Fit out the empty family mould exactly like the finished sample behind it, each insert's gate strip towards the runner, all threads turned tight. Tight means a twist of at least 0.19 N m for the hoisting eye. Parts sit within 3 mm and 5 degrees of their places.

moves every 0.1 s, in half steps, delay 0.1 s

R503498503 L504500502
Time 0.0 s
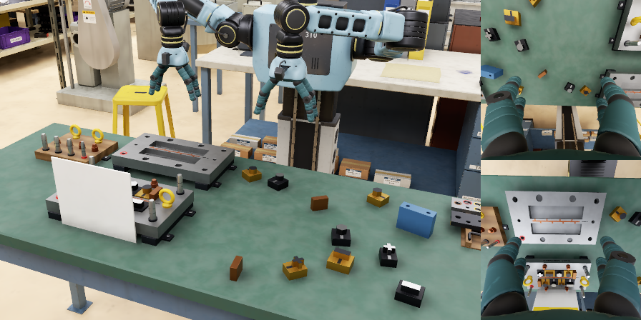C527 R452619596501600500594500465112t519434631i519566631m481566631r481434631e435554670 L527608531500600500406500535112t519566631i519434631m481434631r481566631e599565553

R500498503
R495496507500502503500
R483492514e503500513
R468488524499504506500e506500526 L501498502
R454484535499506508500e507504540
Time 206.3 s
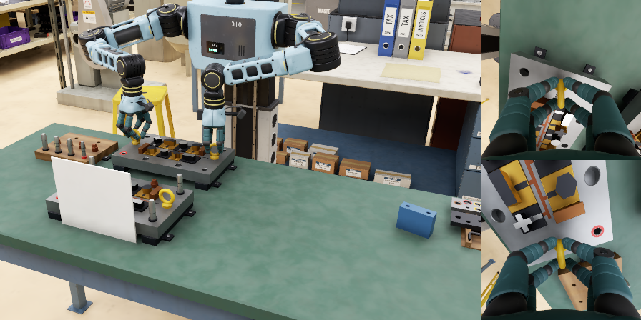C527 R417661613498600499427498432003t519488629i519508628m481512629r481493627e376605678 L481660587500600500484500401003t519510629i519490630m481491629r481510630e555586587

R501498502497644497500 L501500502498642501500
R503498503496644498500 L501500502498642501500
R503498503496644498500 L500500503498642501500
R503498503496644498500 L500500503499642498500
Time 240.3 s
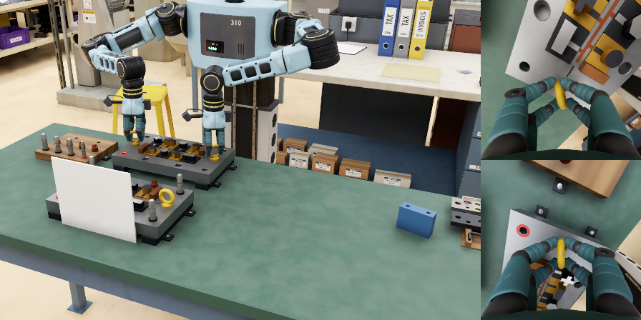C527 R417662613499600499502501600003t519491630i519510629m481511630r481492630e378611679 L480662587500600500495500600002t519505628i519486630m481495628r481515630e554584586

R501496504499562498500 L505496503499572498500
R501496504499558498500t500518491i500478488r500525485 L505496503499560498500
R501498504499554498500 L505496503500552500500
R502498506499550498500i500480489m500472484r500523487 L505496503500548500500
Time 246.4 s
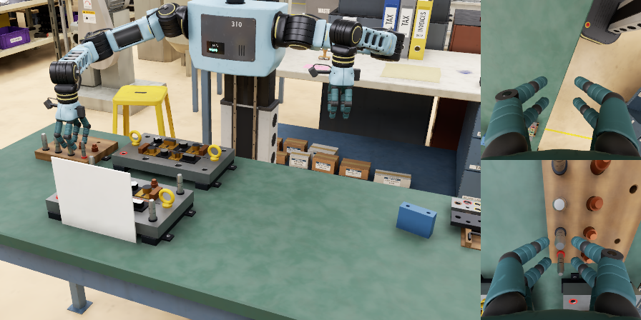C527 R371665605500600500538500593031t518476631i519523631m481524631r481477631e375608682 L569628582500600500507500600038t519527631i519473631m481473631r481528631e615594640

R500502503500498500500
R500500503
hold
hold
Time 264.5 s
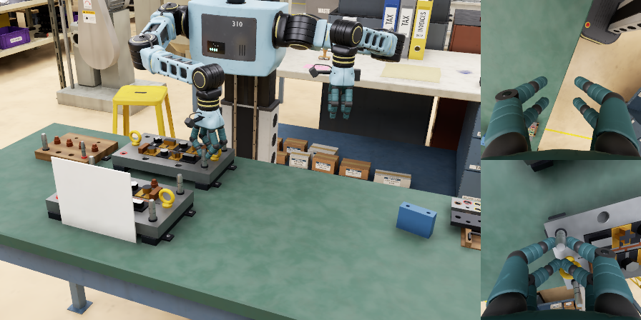C527 R477658575499600499420500560010t518487630i519513630m481505627r481494627e426599633 L569628582500600500507500600038t519527631i519473631m481473631r481528631e615594640

R498510504
R498510504
hold
hold
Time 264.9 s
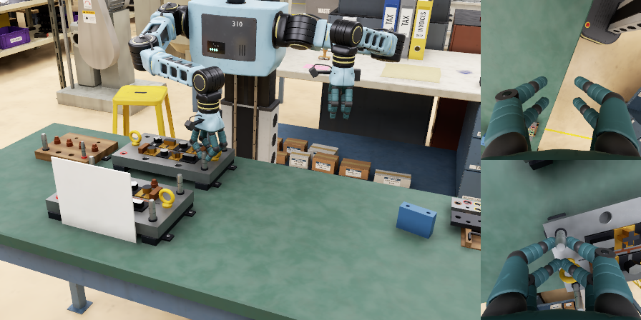C527 R477660575499600499420500560010t518487630i519513630m481505627r481494627e426600633 L569628582500600500507500600038t519527631i519473631m481473631r481528631e615594640

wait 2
Rt500506498i500490497m500494498r500506498
Rt500499500i500499500m500501500r500501500
R498496501t500498500i500502500m500502500r500498500
R498492501t500496500i500504500m500504500r500496500
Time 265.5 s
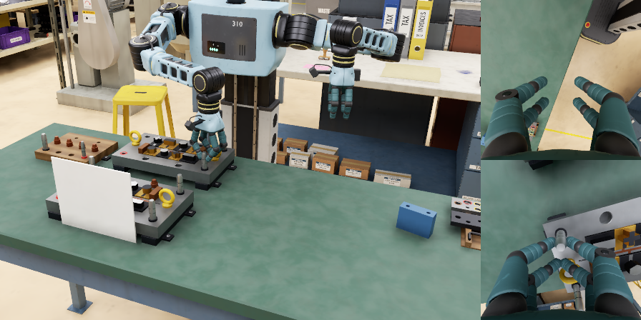C527 R477660575499600498420500560012t518486630i519514631m481507628r481493628e426600633 L569628582500600500507500600038t519527631i519473631m481473631r481528631e615594640

R500474503t500494500i500506500m500508501r500491501
R497454505t500493501i500506500m500510502r500490502
R485424507500504500500t500496501m500510502r500490502
R466406512500510500500m500508502r500493502
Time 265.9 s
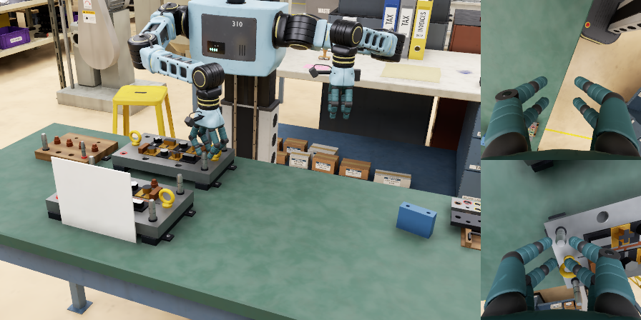C527 R477655575499600499420500560024t518479630i519520631m481515629r481485629e426599633 L569628582500600500507500600038t519527631i519473631m481473631r481528631e615594640

R425422523502516499500
R387452533502522499500r500497501
R359480543502528499500
R346494546502532499500
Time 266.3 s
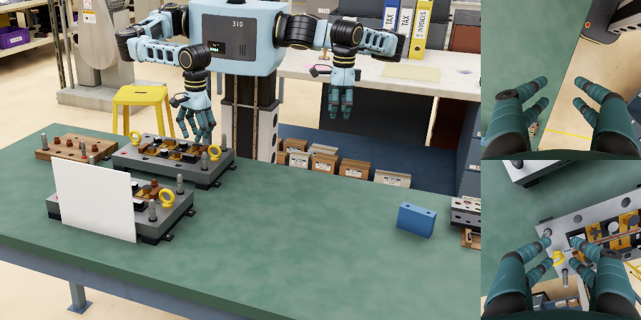C527 R466644578499600498426501567027t518479631i519522631m481520631r481480631e416594635 L570628582500600500507500600038t519527631i519473631m481473631r481528631e615594640

R345498548503534500500
R345500548503536500500
R346500549503538500500
R346502549503538500500
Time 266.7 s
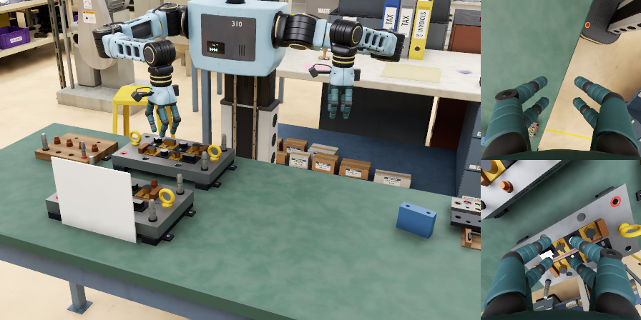C527 R441644585500600499439501579027t518479631i519522631m481521631r481479631e397594645 L569628582500600500507500600038t519527631i519473631m481473631r481528631e615595640

R346502549503538500500
R345502548503538500500
R345500548502538499500
R345500548502536499500
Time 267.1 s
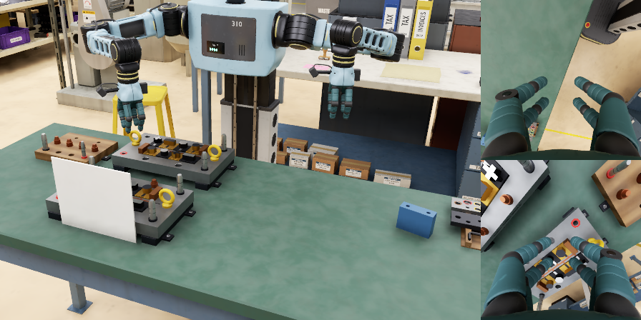C527 R417644593500600499457501590027t518479631i519522631m481521631r481479631e383595659 L569628582500600500507500600038t519527631i519473631m481473631r481528631e615595640

R345500548501534502500
R351506545501532502500
R374532539501530502500
R403560531500526500500
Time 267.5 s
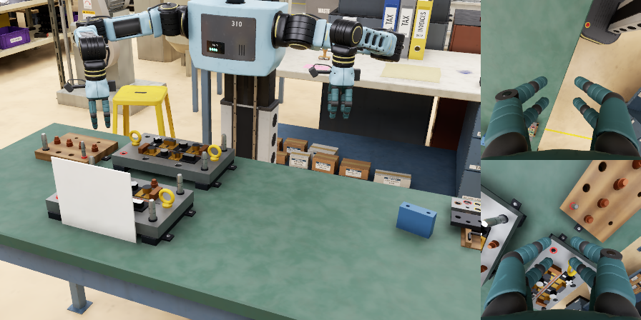C527 R393645600501600500475500597027t518479631i519522631m481521631r481479631e375594673 L569628582500600500507500600038t519527631i519473631m481473631r481528631e615595640

R441574520501518502500
R470566511501512502500
R489544506
hold
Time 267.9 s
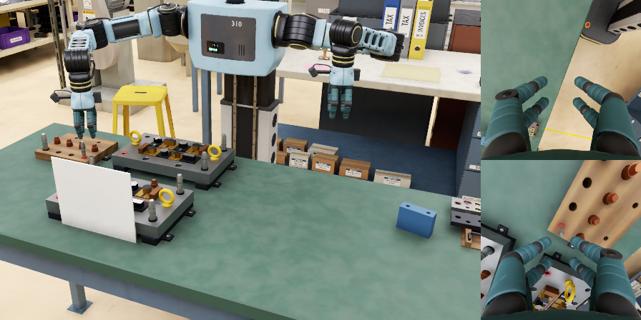C527 R383655603501600501485499599027t518479631i519522631m481521631r481479631e374597678 L569628582500600500507500600038t519527631i519473631m481473631r481528631e615594640

hold
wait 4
R501500502
R503500500
hold
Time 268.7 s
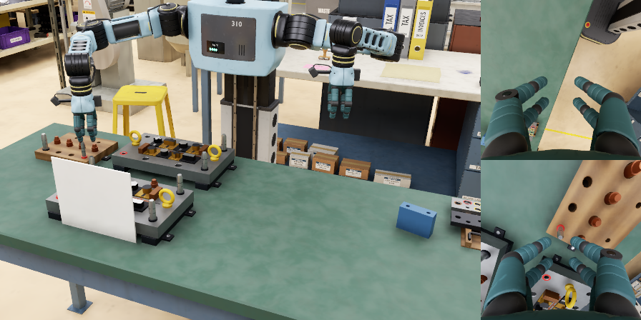C527 R383657603500600501486499599027t518479631i519522631m481521631r481479631e374598679 L569628582500600500507500600038t519527631i519473631m481473631r481528631e615594640

hold
hold
R500510503497500500500
R498522504
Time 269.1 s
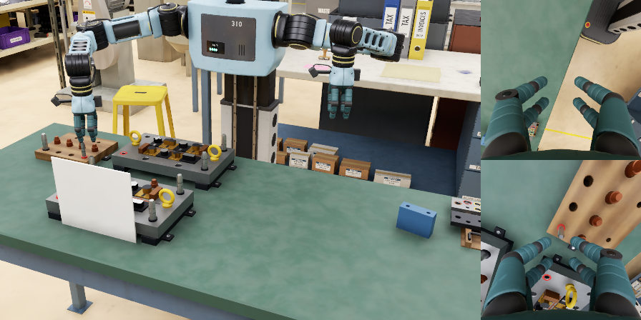C527 R383657602500600501486499599027t518479631i519522631m481521631r481479631e374598678 L569628582500600500507500600038t519527631i519473631m481473631r481528631e615594640

R498536504
R500542503
R500538503
R498530501
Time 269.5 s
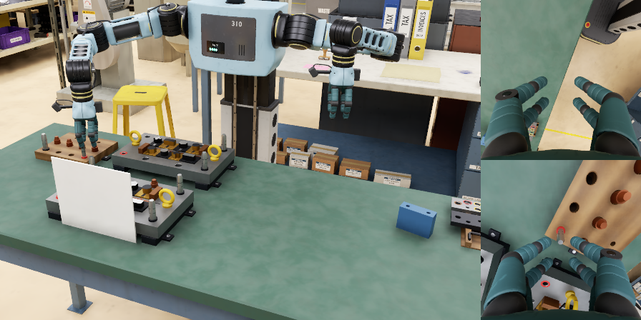C527 R383663603500600500486500599027t518479631i519522631m481521631r481479631e374599679 L569628582500600500507500600038t519527631i519473631m481473631r481528631e615594640

hold
R500508503
hold
hold
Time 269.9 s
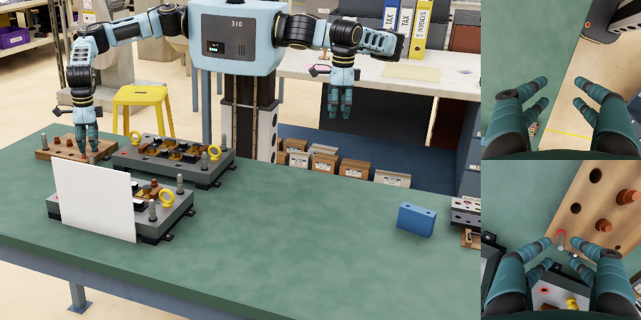C527 R383666603500600500486500599027t518479631i519522631m481521631r481479631e374601679 L569628582500600500507500600038t519527631i519473631m481473631r481528631e615594640

hold
Rt500511500i500489500m500490500r500510500
Rt500503499i500496499m500496499r500505499
Rt500503500i500497500m500497500r500503500
Rt500505500i500496500m500496500r500504500
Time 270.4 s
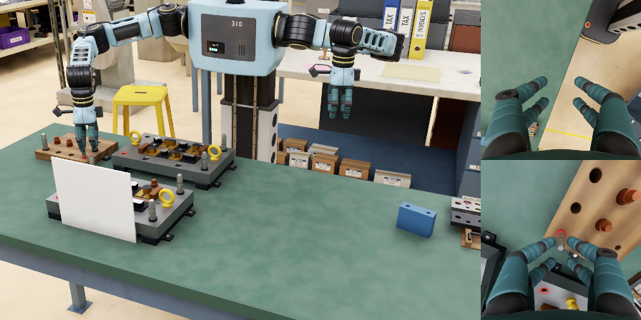C527 R383666603500600500486500599015t518484631i519516631m481516630r481484631e374601679 L569628582500600500507500600038t519527631i519473631m481473631r481528631e615594640

Rt500503501i500497501m500497501
Rt500504500i500496500m500496500
Ri500499500m500499500r500501500
Rt500506498i500492497m500493497r500507497
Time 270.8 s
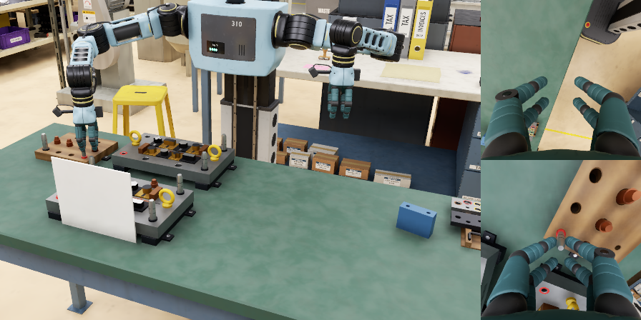C527 R383666603500600500486500599010t518487631i519514631m481513631r481488631e374601679 L569628582500600500507500600038t519527631i519473631m481473631r481528631e615594640

Rt500510496i500485494m500486494r500514494
Rt500512494i500481491m500483492r500517492
Rm500488494
R501496502t500512495m500488494
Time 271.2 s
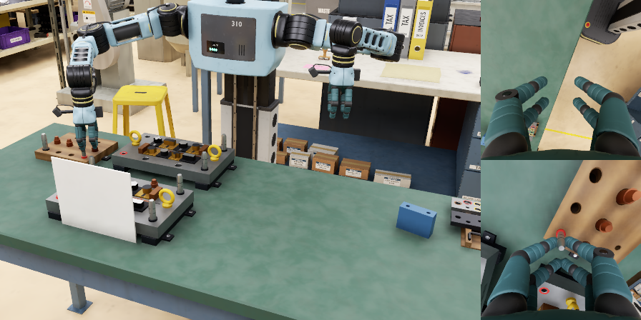C527 R383666603500600500486500599006t518489630i519512631m481506628r481494628e374601679 L569628582500600500507500600038t519527631i519473631m481473631r481528631e615594640

R501484502r500512494
R501468502i500482491
R504444502498492501500
R515420503498478501500
